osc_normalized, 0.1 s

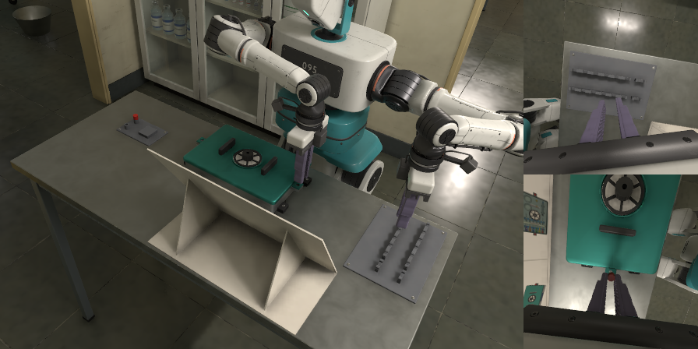R 349 139 931, 0 0 -100, -99 -10 0, 14. L 339 420 962, 0 0 -100, 91 40 0, 23. Base. Camera 1131 594 1714, -60 -45 -66, -63 77 5

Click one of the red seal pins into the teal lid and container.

[-0.001, 0.001, -0.014, 0.000, 0.000, 0.000, 1.00, 0.000, 0.000, 0.000, 0.000, 0.000, 0.000, 0.64, 0.000, 0.000, 0.000]
